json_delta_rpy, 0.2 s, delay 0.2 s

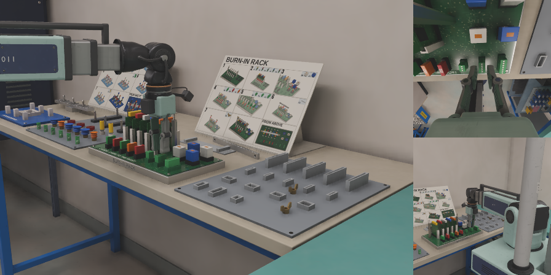R 566 -152 70, 1 0 -100, 1 -100 0, 21. Base. Camera -149 -1077 390, 67 70 -25, 73 -69 0

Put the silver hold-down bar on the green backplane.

{"arm": {"position": {"x": 30.6, "y": 5.1, "z": 29.4}, "rotation": {"roll": 0.2, "pitch": 0.1, "yaw": -10.1}}}
